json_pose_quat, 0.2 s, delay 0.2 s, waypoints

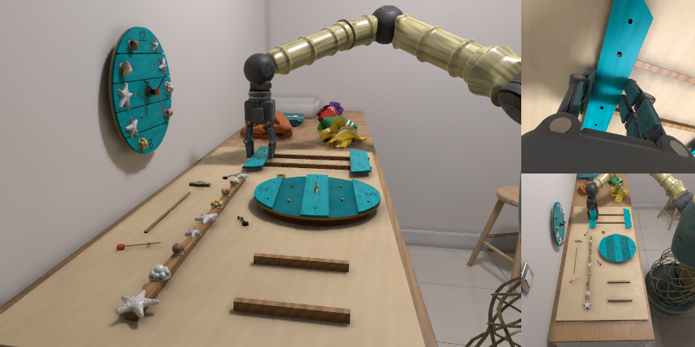R 701 -462 43, -1 0 -100, -97 26 1, 49. Base. Camera 775 709 317, -6 -96 -28, -100 6 -1
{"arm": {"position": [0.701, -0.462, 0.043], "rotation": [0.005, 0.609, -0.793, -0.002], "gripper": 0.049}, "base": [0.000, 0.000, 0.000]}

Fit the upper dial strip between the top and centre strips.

{"arm": {"position": [0.701, -0.461, 0.056], "rotation": [-0.001, 0.612, -0.791, -0.003], "gripper": 0.044}}
